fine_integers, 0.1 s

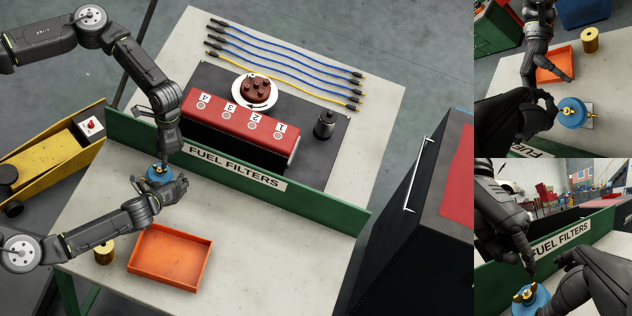R 598 173 152, -36 68 -64, 88 47 0, 81, tips 13 -10 103, 18 89 104, 3 90 105, -11 90 102, -24 88 86. L 564 242 191, -23 29 -93, -57 74 37, 0, tips 28 -65 79, 24 -92 102, 4 -34 54, -8 -32 49, -19 -31 46. Base. Camera 849 -733 1800, -4 53 -85, 96 26 12
59835,17325,15238,-12027,-19897,-5647,8060,1256,-1040,10328,1772,8905,10425,333,8966,10526,-1052,8996,10216,-2363,8789,8573,56436,24198,19109,9595,-28051,-5346,0,2777,-6532,7911,2442,-9210,10167,437,-3392,5391,-819,-3156,4934,-1868,-3144,4562,0,0,0

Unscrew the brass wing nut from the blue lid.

58342,19017,12445,-12027,-19899,-5642,8060,1252,-1034,10329,1776,8898,10428,330,8961,10528,-1056,8989,10218,-2365,8784,8576,56433,24197,19103,9595,-28047,-5354,0,2773,-6601,7921,2444,-9282,10160,435,-3350,5385,-817,-3206,4958,-1870,-3143,4541,-12,5,-1
